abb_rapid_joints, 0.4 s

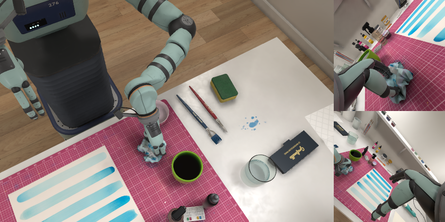R joints 134 66 -69 106 130 -117 109, 527 -114 1091, 0 0 -100, 100 0 0, 81, tips 13 -10 103, 18 89 104, 3 90 105. L joints 82 47 -57 95 70 -93 92, 654 110 766, 0 0 -100, -100 0 0, 34, tips 13 -16 104, 18 -63 105, 4 -62 105. Torso joints 102. Camera 899 -40 1579, -36 28 -89, 52 85 5
T_ROB_R: MoveAbsJ [134.5,66.3,-68.7,105.9,129.5,-117.3,109.2], vmax, fine, tool0;
T_ROB_R: g_MoveTo 80.6;
T_ROB_R: Set_thumb [12.6,-10.3,103.3];
T_ROB_R: Set_index [17.8,89.0,104.3];
T_ROB_R: Set_middle [3.4,89.6,105.3];
T_ROB_L: MoveAbsJ [82.2,46.6,-57.4,94.8,70.2,-93.1,92.3], vmax, fine, tool0;
T_ROB_L: g_MoveTo 33.8;
T_ROB_L: Set_thumb [13.2,-16.2,104.4];
T_ROB_L: Set_index [17.7,-62.8,105.1];
T_ROB_L: Set_middle [3.6,-62.4,105.1];
Set_torso [101.6];

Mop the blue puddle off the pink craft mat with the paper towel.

T_ROB_L: MoveAbsJ [85.3,40.1,-57.9,85.8,68.9,-91.7,89.7], vmax, fine, tool0;
T_ROB_L: g_MoveTo 34.4;
T_ROB_L: Set_thumb [12.6,-15.9,104.8];
T_ROB_L: Set_index [17.8,-62.4,105.2];
